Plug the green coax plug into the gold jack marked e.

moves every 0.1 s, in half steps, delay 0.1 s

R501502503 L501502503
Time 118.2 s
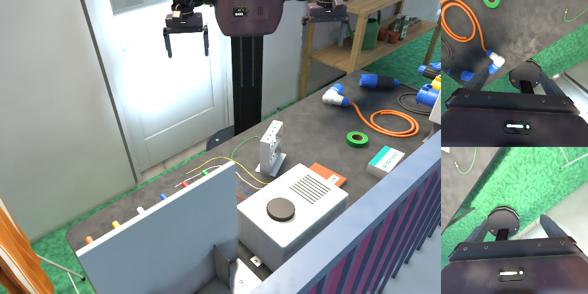C539 R465616512500600500400500502110e429544578 L575615515500600500400500502110e616543577

B501498501
B505494503
B510489506
B515483510
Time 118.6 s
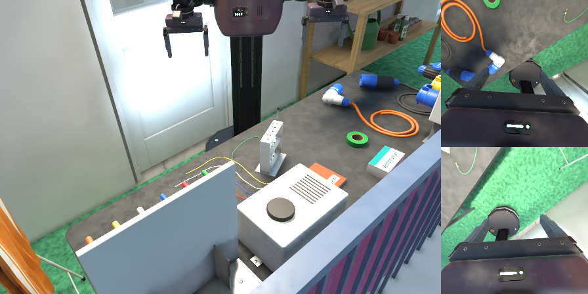C539 R465615511500600500400500501110e428544577 L574615514500600500400500501110e615543577

L494502499 B520477513
B524471515
B528467518
B532463521
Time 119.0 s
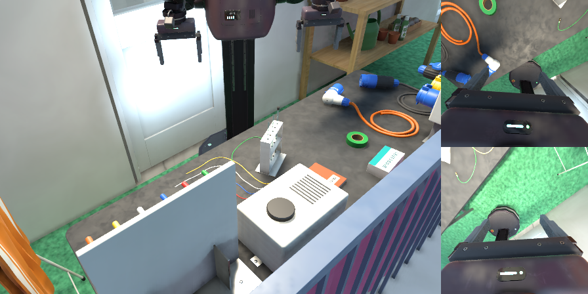C539 R458616499500600500400500497110e421544565 L568615507500600500400500497110e608543572

B536459523
B539456525
R497502501 B541453526
B543451527
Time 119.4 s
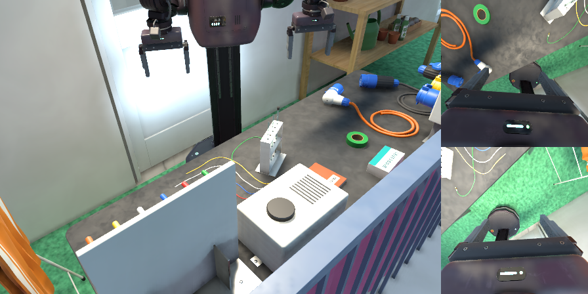C539 R450616478500600500401500490110e408544542 L559615494500600500401500490110e594543563

B545449528
B546448529
B546448530
B546448530
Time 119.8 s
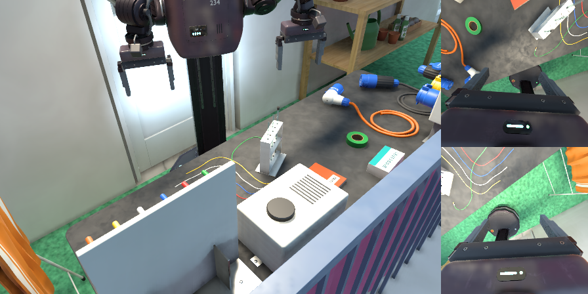C539 R441616452500600500402500481110e394544513 L548615478500600500402500481110e578543549

B545449528
B543450527
B541452527
B540455526
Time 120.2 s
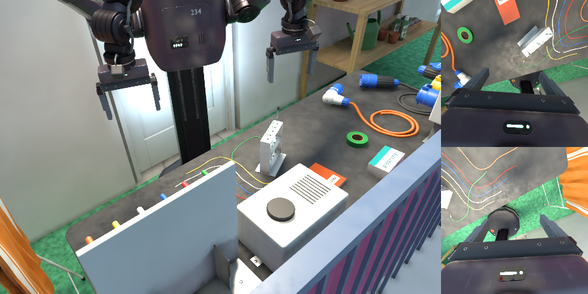C539 R435616425500600500404500472110e383544482 L539615461500600500404500472110e562543535

B537458523
B533461521
B529466519
B526471517
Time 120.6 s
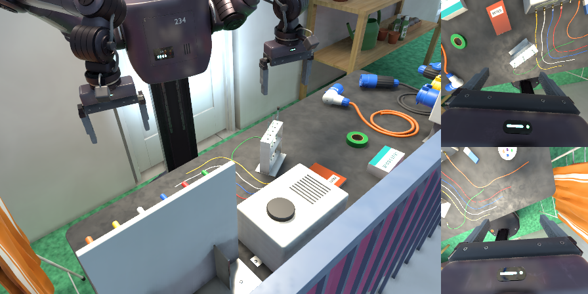C539 R432616404500600500406500466110e376544456 L533615446500600500406500466110e551543521

B521476514
B516480511
B512486507
B507492504
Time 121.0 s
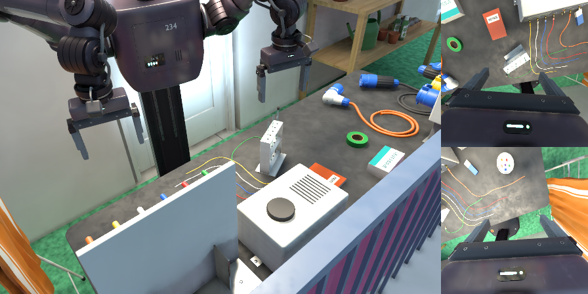C539 R431616392500600500408500462110e372544440 L531615439500600500408500462110e545543514

hold
hold
hold
hold
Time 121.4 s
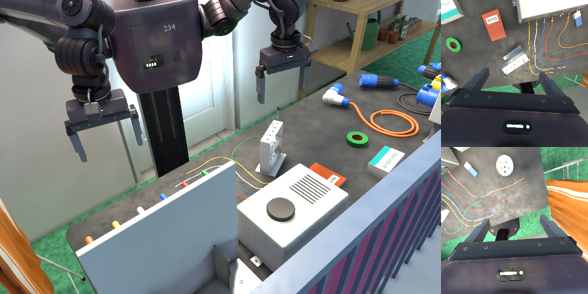C539 R431616391500600500408500461110e372544437 L530614438500600500408500462110e543543512

hold
hold
hold
hold
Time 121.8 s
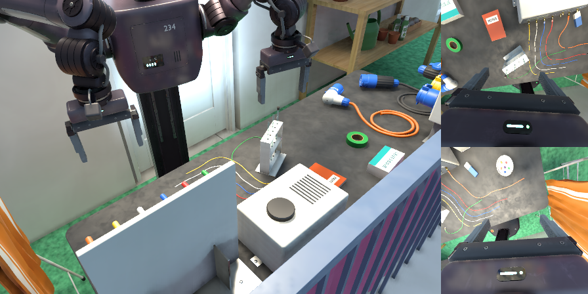C539 R431616391500600500408500462110e372544437 L530615438500600500408500462110e543543512

L494504528498504499460e498488521
L490506553498508499460e499480549
L486508574498512499460e507486565
L481510587498514499500e519502571
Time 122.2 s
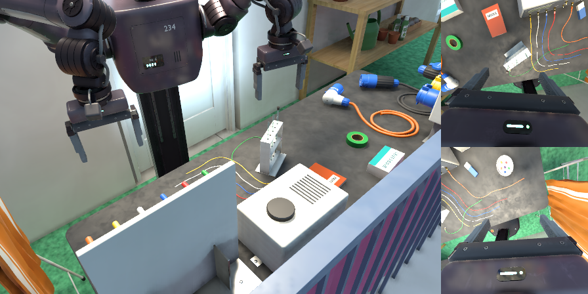C539 R431616391500600500408500461110e372544437 L529615445501600499406500465110e544541518

L480510594499514502460e527516573
L482514594499516502460
L483530588498518499460
L485548576498518499460
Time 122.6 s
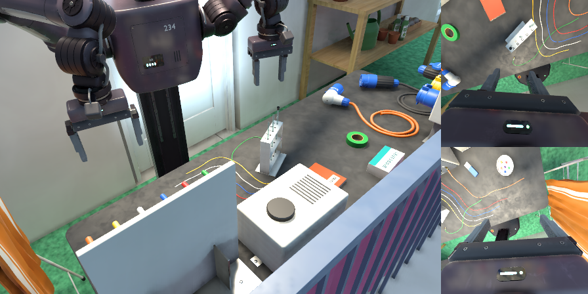C539 R431616391500600500408500461110e372544437 L525618465500600497403500477056e550545536

L489570546500518500472
L494590520500516500500e530548491
L497600505500514500500e530550477
L499600502498512499500e522540475
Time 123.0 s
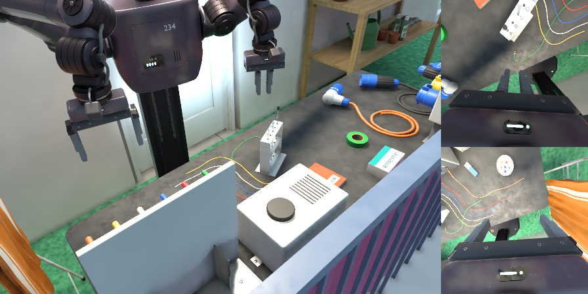C539 R431616391500600500408500462110e372544437 L523635474500600496400500490020e557557541

L499598502
L499594502498502499500
L497586501e518544471
L497576501e518550475
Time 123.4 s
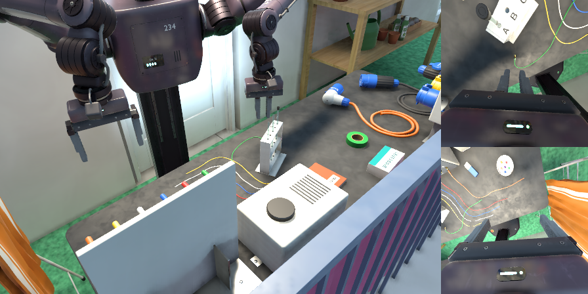C539 R431616391500600500408500461110e372544437 L523657474501600496400500495020e562565536

L500560500e515540485
L500542500e510532489
L499522502
hold
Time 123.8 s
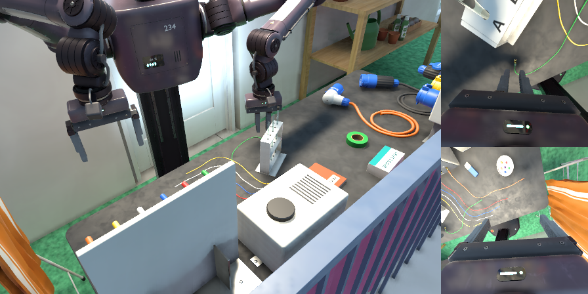C539 R431616391500600500408500461110e372544437 L523668474501600496400500494020e565575531

hold
hold
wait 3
L496502503
hold
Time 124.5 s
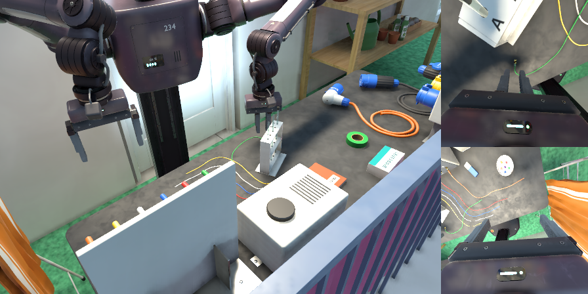C539 R431616391500600500408500462110e372544437 L523669474501600495400500494020e565575531

hold
hold
L500512500500502500500
L500526500
L499532502e505522491
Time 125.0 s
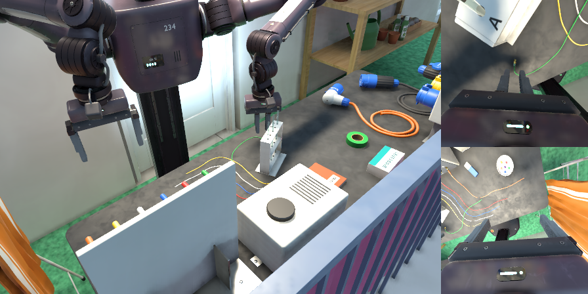C539 R431616391500600500408500461110e372544437 L523670474501600495400500495020e565576531

L497530501
L499528502
L500524500e503514495
L497518501e504516497
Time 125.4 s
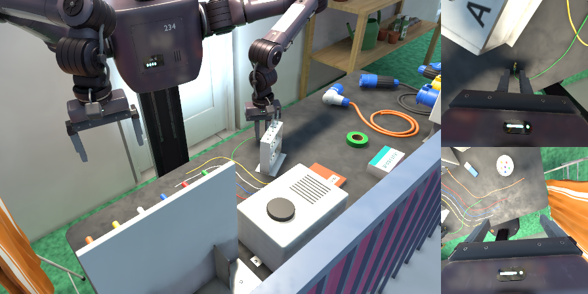C539 R431616391500600500408500461110e372544437 L523676474500600496400500495020e566579529

L499512502e500512496
L500506500
hold
hold
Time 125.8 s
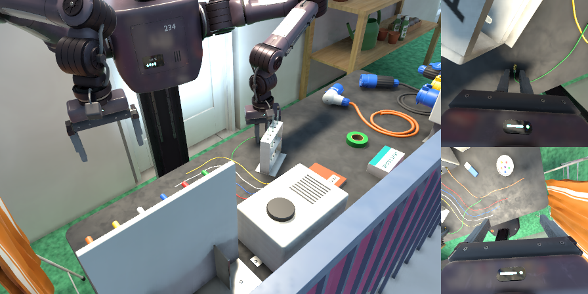C539 R431616391500600500408500461110e372544437 L523679474500600496400500495021e566582529

L499504502500500500480
hold
hold
hold
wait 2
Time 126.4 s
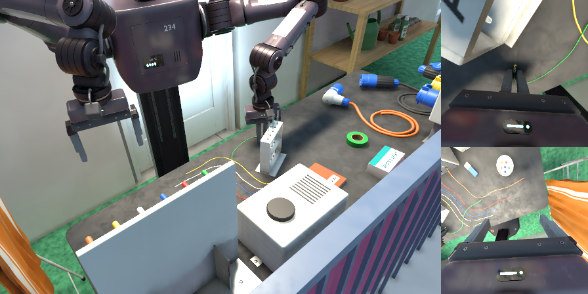C539 R431616391500600500408500461110e372544437 L523679474500600496400500495005e566582529

hold
hold
L498484499
L498460499
L496442498
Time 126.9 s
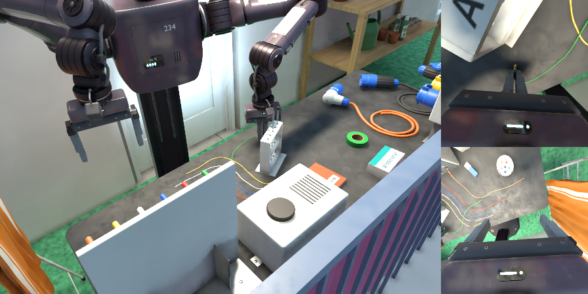C539 R431616391500600500408500461110e372544437 L523676473500600496400500495004e566582529

L493432496
L478430491
L459436483e486446466
L434462470500500500500e473432431
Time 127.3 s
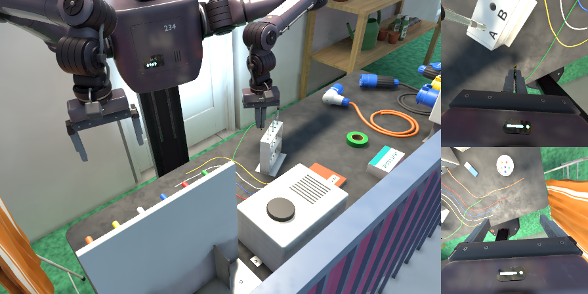C539 R431616391500600500408500462110e372544437 L520661471500600495400500495004e565577530

L414488461500496500500e464442404
L405502461500488500500e455462393
L407504458499480502500e450474397
L426502443499476502500
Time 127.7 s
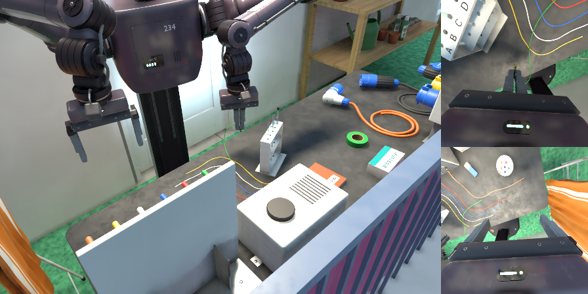C539 R431616391500600500408500462110e372544437 L501657463501600496401501489004e557565510

L452500425499474502500
L480502410499474502500
L498502402499476502500
L505500401497476501500
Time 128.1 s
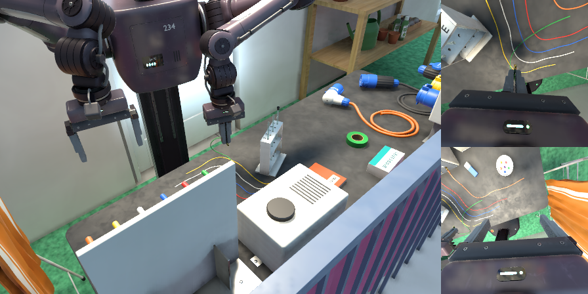C539 R431616391500600500408500462110e372544437 L493657445501600496405500469004e547564492

L507500402498476499500
L508500400498476499500e451506452
L508500400498476499500e446504453
L507502402498476499500e439510452
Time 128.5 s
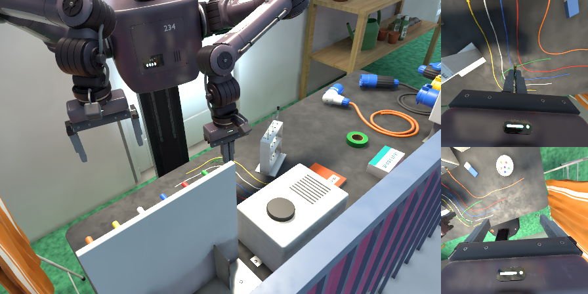C539 R431616391500600500408500462110e372544437 L494657422502600497412500452004e538566482

L509504405498476499500e434518449
L516516418497482501500e445526458
L524530433497490501500e456538463
L528534451498496499500
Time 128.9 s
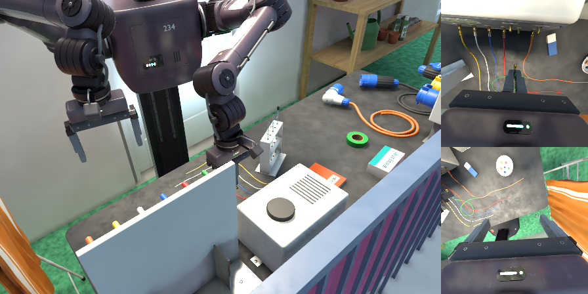C539 R431616391500600500408500462110e372544437 L496660402502600497421500439004e525570471

L529532466
L524524476
L517516484
L510508494
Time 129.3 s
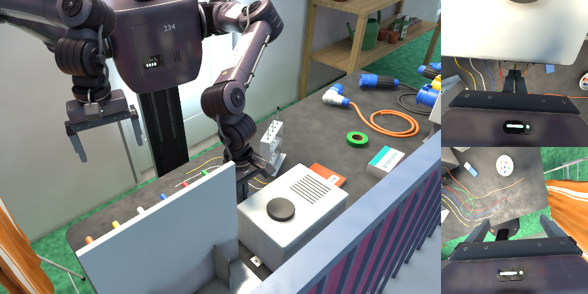C539 R431616391500600500408500461110e372544437 L502665394503600497421500438004e519577467

hold
hold
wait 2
L504502505
L503502506
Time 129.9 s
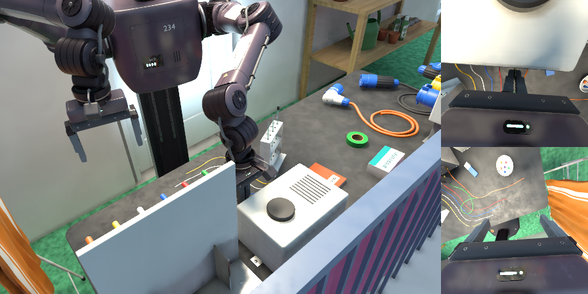C539 R431616391500600500408500462110e372544437 L502666393503600496421500438004e518578466

hold
hold
hold
L506502501
L511502497
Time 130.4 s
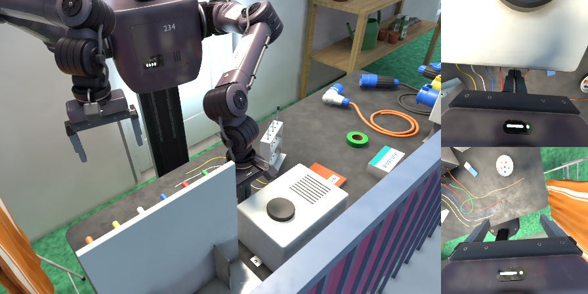C539 R431616391500600500408500461110e372544437 L503666393503600496421500438004e519577466

L508502497
L504502500
L504502500
L505502498
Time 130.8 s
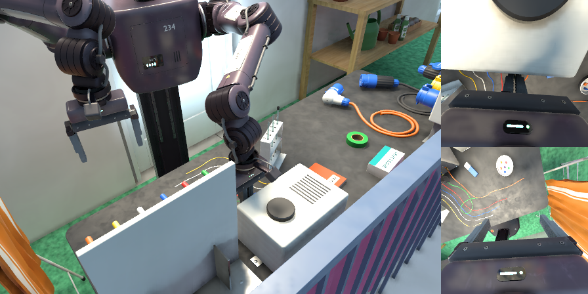C539 R431616391500600500408500461110e372544437 L504666392503600496421500438004e518578466

L505502498
L505500498
L505500498
hold
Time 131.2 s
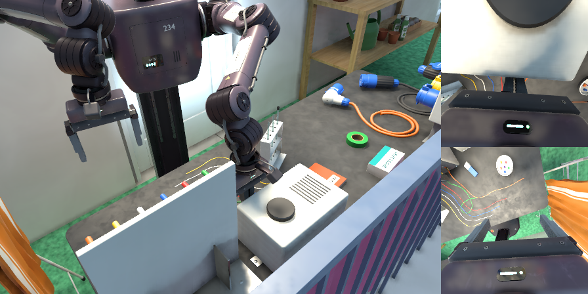C539 R431616391500600500408500462110e372544437 L504666391503600497421500439004e517579465

hold
L506502497
L510500494
L511500492
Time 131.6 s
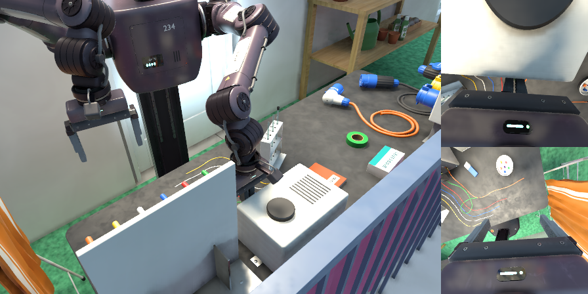C539 R431616391500600500408500461110e372544437 L505666391502600497421500439004e516579465

L512500490
hold
hold
L505500498
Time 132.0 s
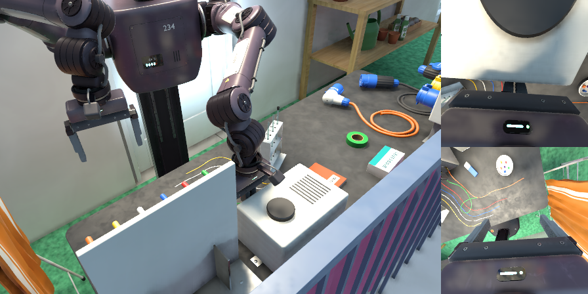C539 R431616391500600500408500462110e372544437 L505666390502600498421500439004e515580464

L504500502
L501500503
L499500506
hold
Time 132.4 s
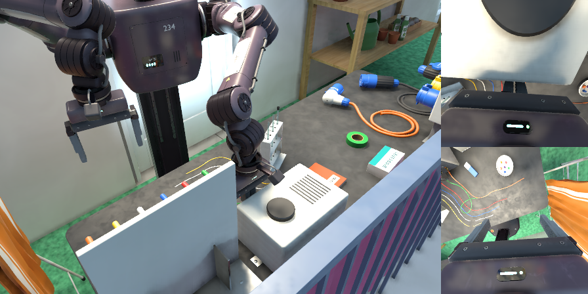C539 R431616391500600500408500461110e372544437 L505666390503600497421500438004e516579465

hold
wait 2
L499500506500500500512
hold
hold
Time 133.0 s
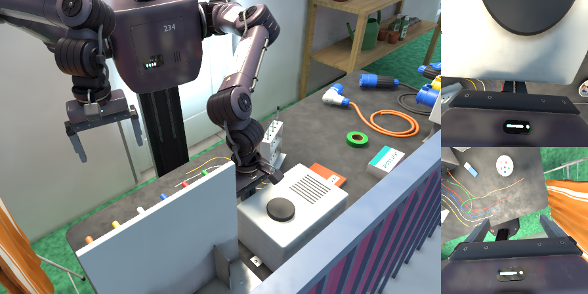C539 R431616390500600500408500461110e372544437 L505666390503600496421500438004e516579465

hold
R501502503
hold
L502496505
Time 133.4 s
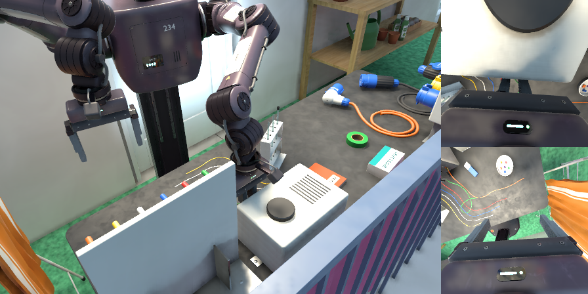C539 R431616391500600500408500462110e372544437 L505666391503600496421500438016e516579465

L499484506
L497468510
L492456516
L488448523
